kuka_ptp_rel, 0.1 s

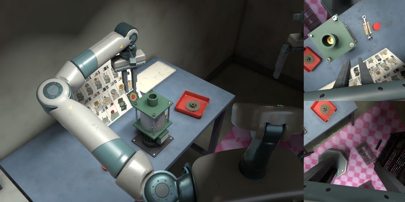R joints 147 55 -114 108 -53 104 -130, 455 -345 419, 1 0 -100, 0 -100 0, 128. L joints 115 46 -94 97 -71 101 -110, 588 282 305, 0 0 -100, -29 96 0, 24. Torso joints 619. Base. Camera -313 318 1088, 71 -10 -69, -14 -99 0

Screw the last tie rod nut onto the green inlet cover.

L: PTP_REL {A1 -0.50, A2 -1.06, A3 -0.72, A4 -4.49, A5 -0.92, A6 -0.44, A7 0.92}
